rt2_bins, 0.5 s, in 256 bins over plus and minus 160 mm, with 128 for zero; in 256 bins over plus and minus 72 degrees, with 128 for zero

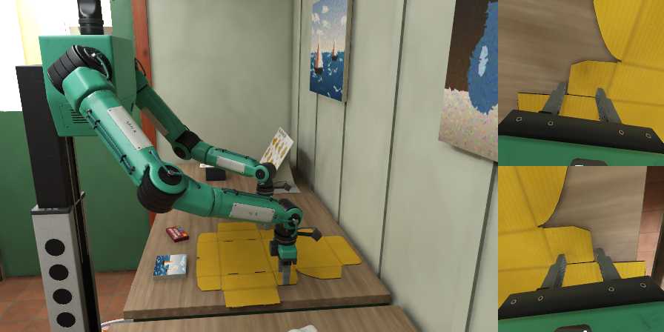R 629 -312 27, -1 10 -99, 4 -99 -10, 51. L 622 39 34, 1 -9 -100, 3 -100 9, 50. Base. Camera 433 -1350 668, 9 96 -27, 100 -9 -1

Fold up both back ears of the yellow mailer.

0 130 128 116 128 128 128 138 130 129 111 128 128 128 139 128 128 128
